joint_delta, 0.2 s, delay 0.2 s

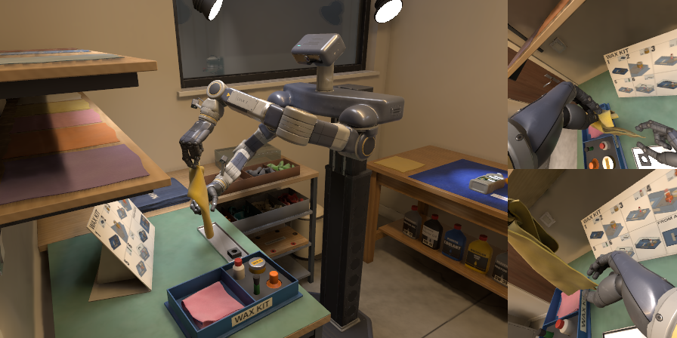R joints 74 49 -111 111 -3 -21 129, 508 -72 1000, 35 88 -31, 93 -37 -2, 29, tips 15 25 125, 23 69 125, 6 69 125, -10 40 66, -21 39 60. L joints 4 111 -83 70 71 -96 77, 558 -24 1197, 0 0 -100, -97 -23 0, 0, tips 13 -41 125, 27 -48 125, 6 -52 126, -10 -43 56, -22 -42 51. Torso joints 616. Base. Camera 955 988 1576, -49 -80 -35, -85 53 -3

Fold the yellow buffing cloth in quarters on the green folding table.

R500500500500500500500486t500509500i500492500m500493500r500500500l500500500 Lt505469485i493512494m499516491r500500500l500500500 B500500500
